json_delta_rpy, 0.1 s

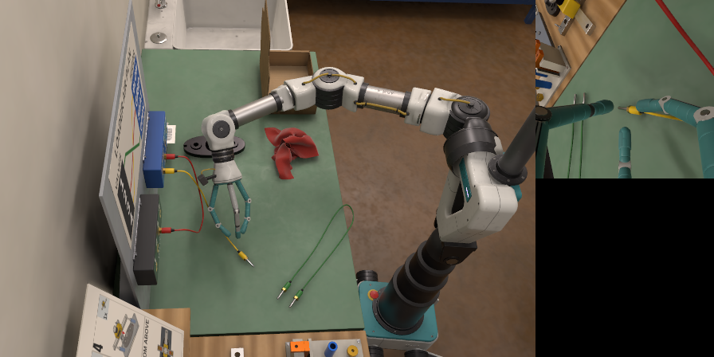R 627 59 86, -24 67 -71, 25 -66 -71, 32, tips 0 -22 199, 20 11 199, -19 11 199. Camera 591 759 1314, -3 -59 -81, -100 -6 7

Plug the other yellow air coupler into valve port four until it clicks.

{"arm": {"position": {"x": -0.8, "y": 0.9, "z": -9.4}, "rotation": {"roll": -0.6, "pitch": 0.0, "yaw": 2.4}, "grip": 0.19}}
